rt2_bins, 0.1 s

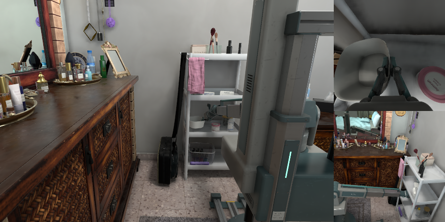R 1020 148 84, 73 29 -62, 23 -96 -17, 4. Base. Camera -697 461 675, 96 0 -28, 0 -100 1

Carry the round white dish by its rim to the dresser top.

0 110 124 133 128 128 128 255 128 128 128
